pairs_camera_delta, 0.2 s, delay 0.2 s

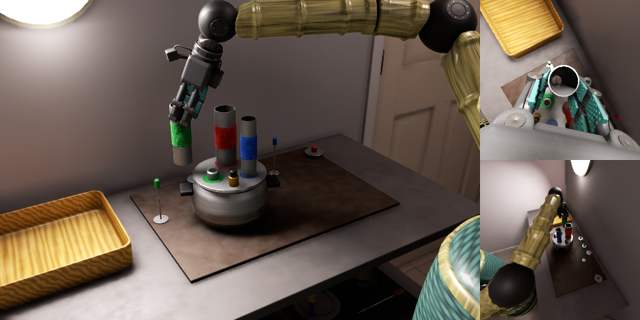R -129 -112 1127, -37 78 51, 27 -44 86, 44. Base. Camera 702, -2 -89 -45

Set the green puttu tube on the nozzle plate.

position x=+68 y=+4 z=-27 rotation rx=-0.4 ry=-3.5 rz=-1.6 grip=-15 | base forward=+0 left=+0 turn_left=+0.0
